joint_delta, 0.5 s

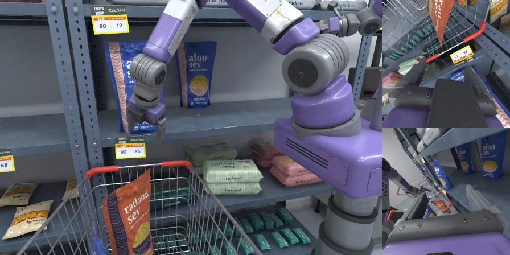R joints -27 -5 -24 145 93 46 53, 349 -7 1267, 42 89 -19, 84 -46 -28, 94. L joints 23 31 -59 115 82 47 1, 271 556 985, 49 5 -87, 57 73 36, 94. Torso joints 318. Camera -472 603 1242, 92 -24 -32, -26 -97 -1

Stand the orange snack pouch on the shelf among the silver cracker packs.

R500499500500500500500500 L623679582388669479359500
